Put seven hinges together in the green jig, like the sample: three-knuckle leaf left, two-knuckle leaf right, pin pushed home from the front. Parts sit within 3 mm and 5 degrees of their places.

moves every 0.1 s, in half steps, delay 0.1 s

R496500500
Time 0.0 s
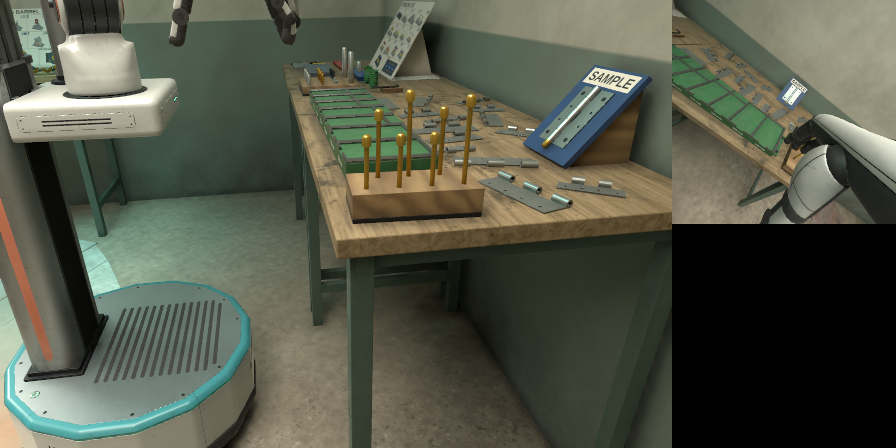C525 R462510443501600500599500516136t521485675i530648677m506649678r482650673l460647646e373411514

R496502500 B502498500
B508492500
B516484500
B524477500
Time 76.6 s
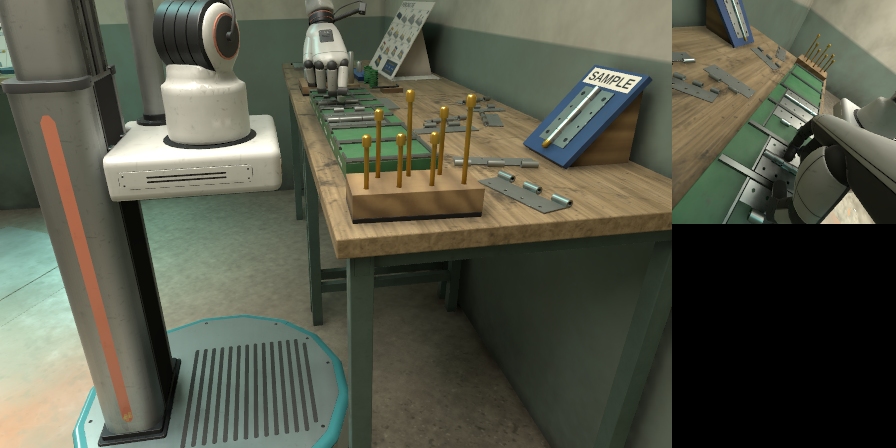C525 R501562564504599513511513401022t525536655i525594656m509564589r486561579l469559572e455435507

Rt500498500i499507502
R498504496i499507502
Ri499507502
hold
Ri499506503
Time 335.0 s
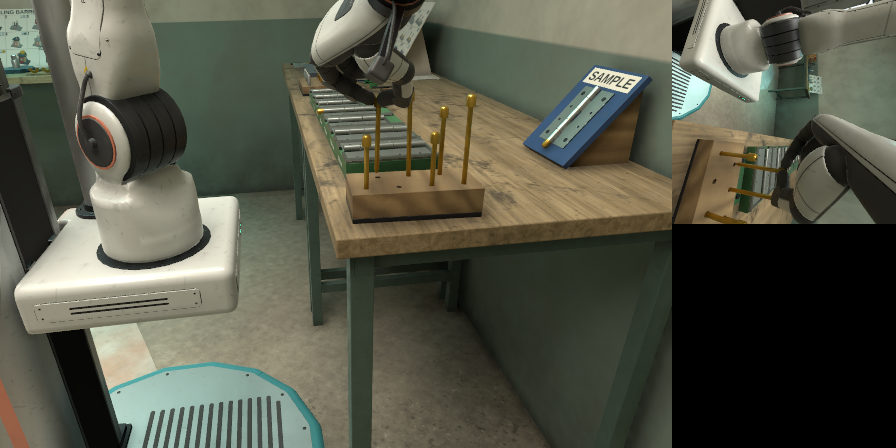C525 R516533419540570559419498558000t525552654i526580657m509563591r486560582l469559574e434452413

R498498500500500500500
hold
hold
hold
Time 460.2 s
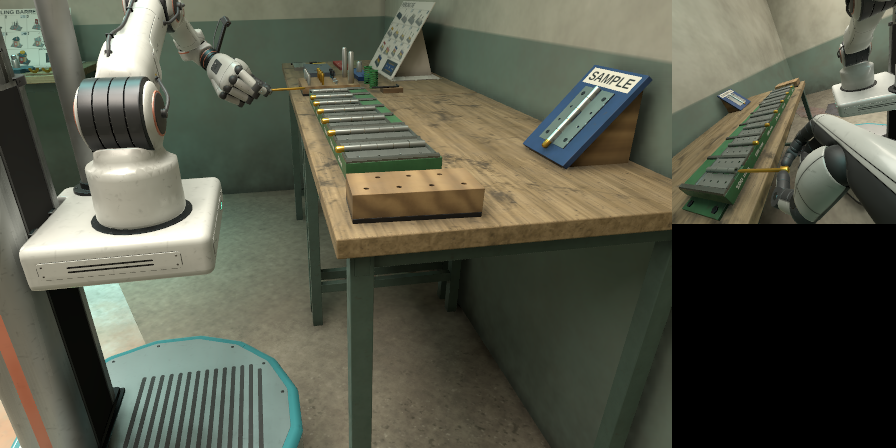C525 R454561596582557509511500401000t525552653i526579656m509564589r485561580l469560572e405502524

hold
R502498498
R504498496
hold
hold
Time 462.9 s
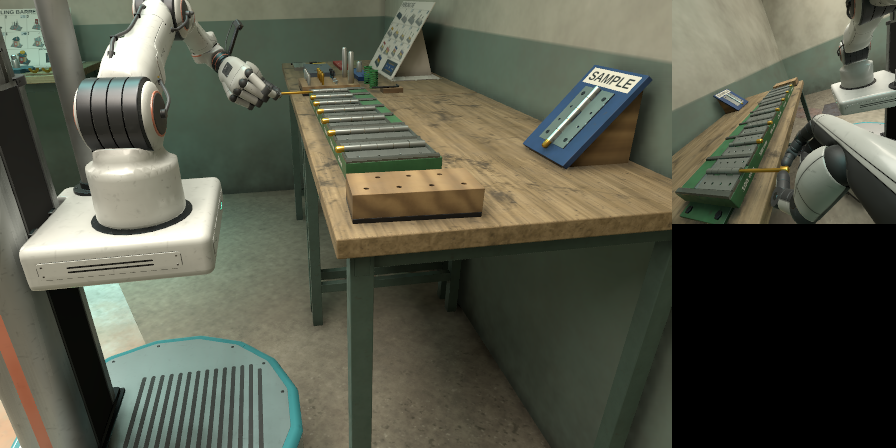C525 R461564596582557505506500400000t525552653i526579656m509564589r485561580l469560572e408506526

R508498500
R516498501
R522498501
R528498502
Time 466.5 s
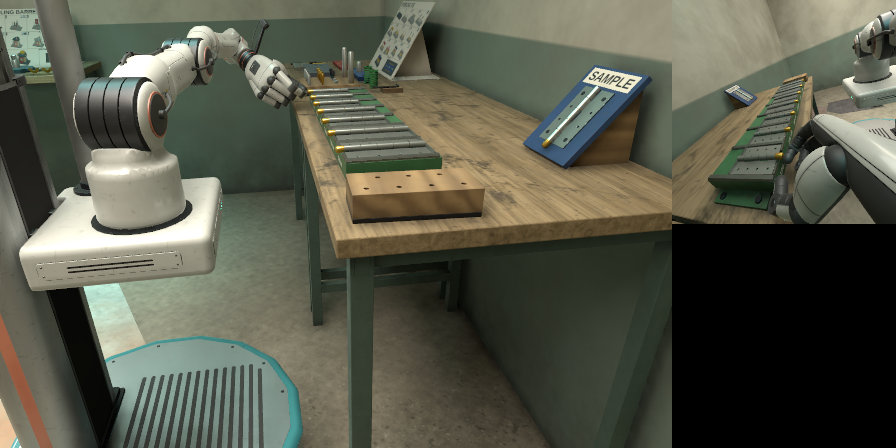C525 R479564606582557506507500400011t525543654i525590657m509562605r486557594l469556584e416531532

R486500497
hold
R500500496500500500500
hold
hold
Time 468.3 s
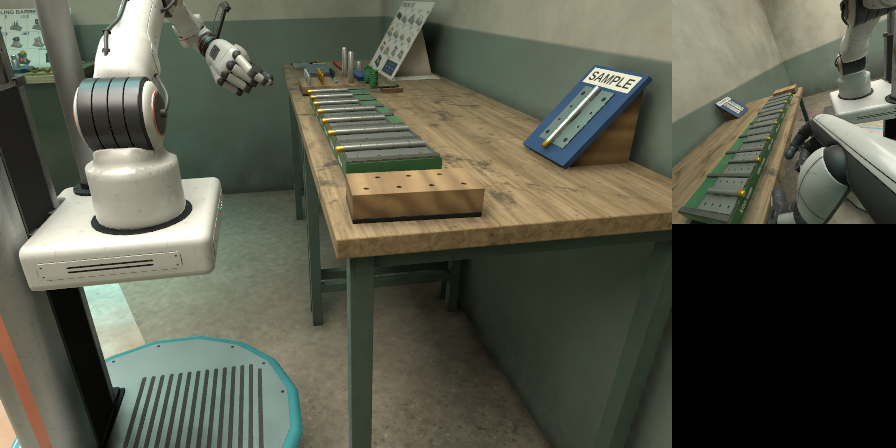C525 R454551590582557506507500400033t521528661i522604663m509562605r486557594l469556584e406493519

R493494488
hold
hold
hold
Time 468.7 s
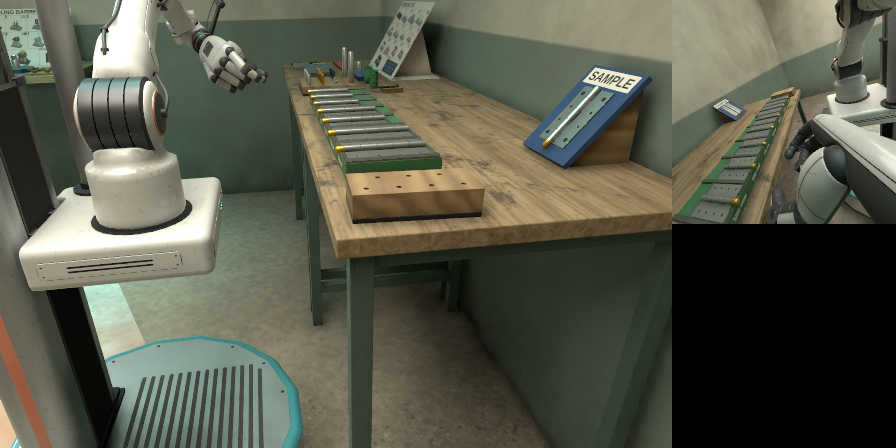C525 R452549587582557505506500400034t522528661i522604663m509562605r486557594l469556584e405491517

R502500498
hold
hold
hold
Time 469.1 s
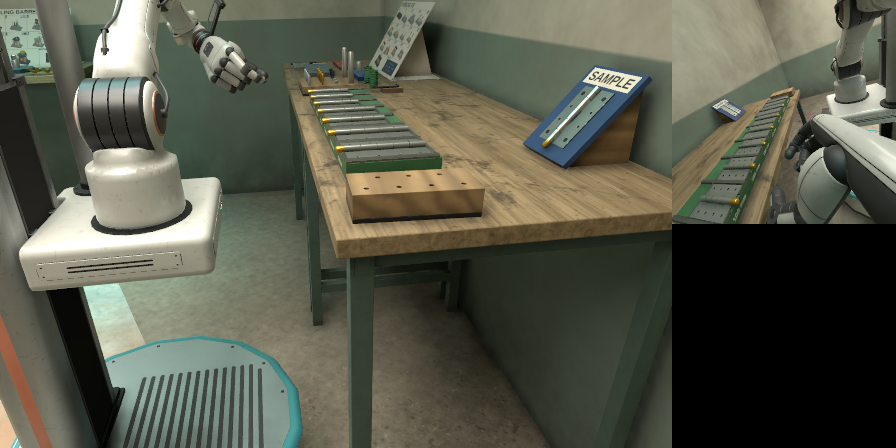C525 R452549587582557505506500400034t522528661i522604663m509562605r486557594l469556584e405492518

hold
hold
hold
hold
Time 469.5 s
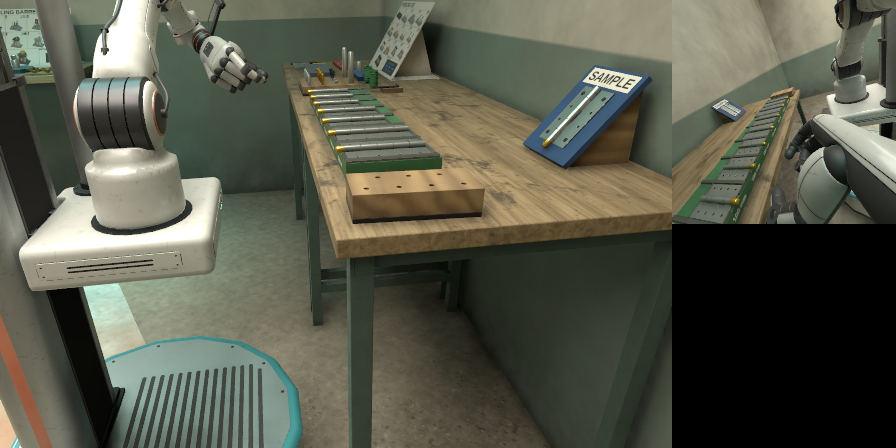C525 R452549587582557505506500400034t522528661i522604663m509562605r486557594l469556584e405492518

done
